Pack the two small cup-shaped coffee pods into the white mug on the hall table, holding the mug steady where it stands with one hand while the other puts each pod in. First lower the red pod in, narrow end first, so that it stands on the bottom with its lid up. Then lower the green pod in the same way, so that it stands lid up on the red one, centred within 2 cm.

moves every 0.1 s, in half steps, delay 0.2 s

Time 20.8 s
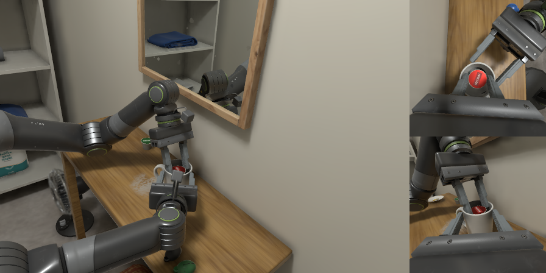C530 R491625410501513599600500499068e427610318 L492626414524592468420500440043e424622444

hold
L498498497500500500497
hold
hold
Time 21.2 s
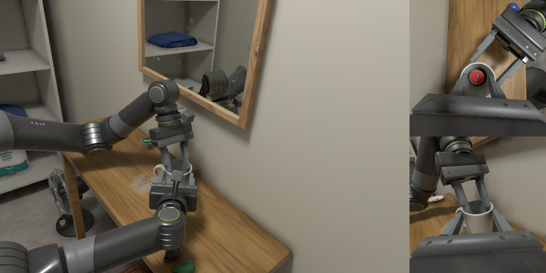C530 R491625410501513599600500499068e427610318 L492626414524592468420500440048e424622443

L497496500500500500508
R492496496500500500497
R492496496500500500496
R492496496500500500509 L498498497
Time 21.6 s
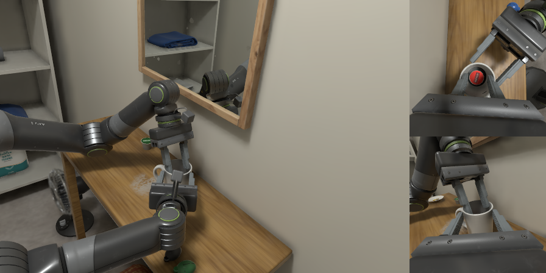C530 R491625410501513599600500499068e427609318 L492625414524592469420500440045e425622443

hold
hold
L496480501498500497500
L493464505495500496500
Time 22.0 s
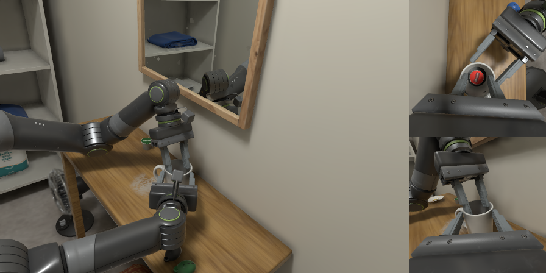C530 R492625410501514599600500499068e427609318 L492625414524592469420500440046e425622443

L488450511494498495500
L486452518493496493500
L486470525495484496500
R492498496 L485488530497470500503
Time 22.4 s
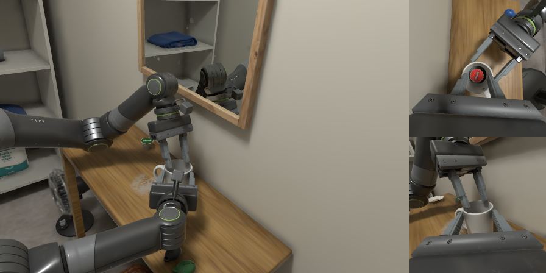C530 R492625410501513599600500499067e427609318 L491618416527590466421500439046e423617449

L484496533500464500500
L483498539501462502507
L483500539501462502500
L483500539500464500504
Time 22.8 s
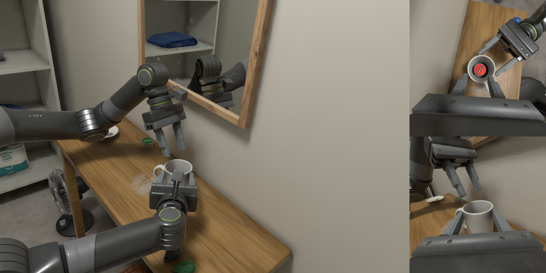C530 R492625410501513599600500499067e428608318 L488615423535589471436500423049e416615456

L482500540500464500500
L482498540501464502505
L482500540501464502500
L481502538500464500500
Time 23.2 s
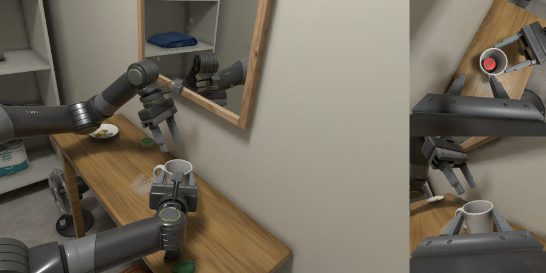C530 R492625410501513599600500499067e428608318 L485616431540589481457500410057e410613461

L479502539500464500500
L478502538501462502500
L478506538501462502500
L478508538500464500500
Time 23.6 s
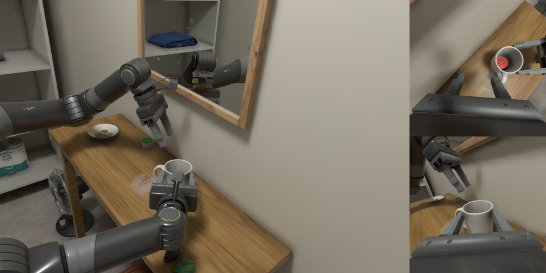C530 R492625410501513599600500499067e428608318 L481616440543590493484500401062e403610467

L477508536500464500500
L475508535501464502500
L477510533500464503500
L476512532498464501500
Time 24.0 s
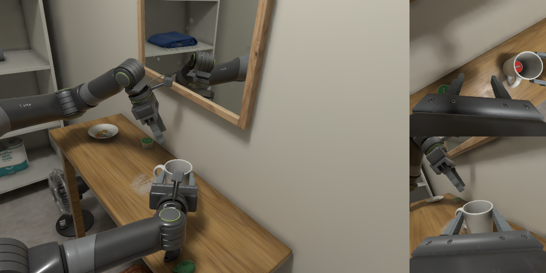C530 R492625410501513599600500499067e428608318 L476619450543590507516500401062e395606471

L475514530498464501500
L475514530498464501500
L474516529500464503500
L472516530501462502500
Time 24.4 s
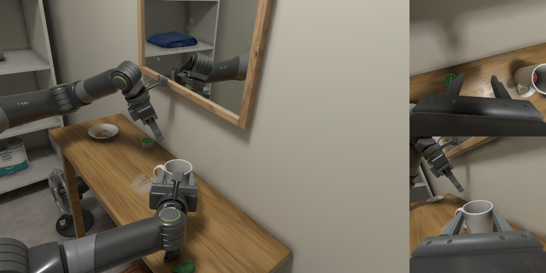C530 R492625410501513599600500499067e428608318 L472621456539591516539499408062e391604473

L472516530500462500500
L471520528498464501500
L471520528500464503500
L472520527500464503500
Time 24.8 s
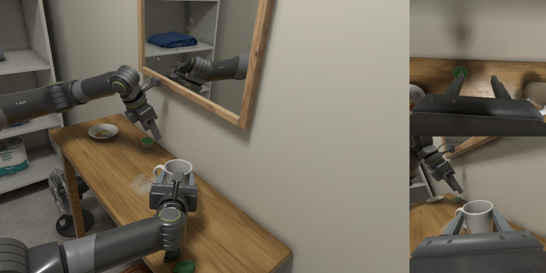C530 R492625410501513599600500499067e428608318 L467625463532591526564499423062e387603475

L475518523498468501500
L478514518500474500500
L484508512500482500500
L489504508500488500500
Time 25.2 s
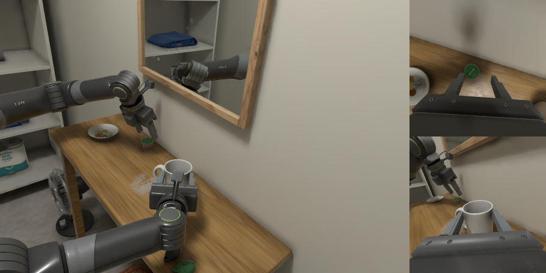C530 R492625410501513599600500499067e428608318 L461630469523592532582500442062e384603476

hold
L494500502500498500500
hold
hold
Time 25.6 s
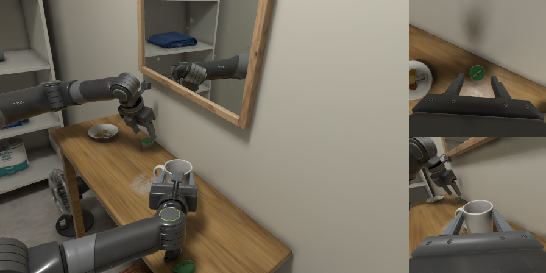C530 R492625410501513599600500499067e428608318 L459632472519592534587500451062e383603476

hold
L500510503500498500497
L502522506500498500496
L501524509
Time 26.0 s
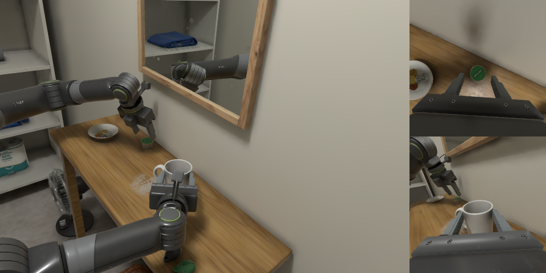C530 R492625409501513599600500499067e428608318 L459633472519592534588500452062e383604476

L501522509
L502518506500498500497
L501514504
L500508503502500499497
